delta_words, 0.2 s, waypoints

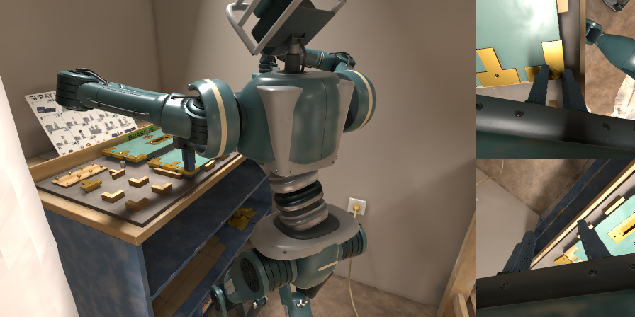R 109 233 1079, 1 100 0, -89 0 -45, 60. L -169 399 878, -1 100 0, 67 1 -74, 20. Base. Camera 461, 0 39 92, 100 1 0

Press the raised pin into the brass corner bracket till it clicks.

R right 0 L right 0 tipaway 0 open 5 B500500500
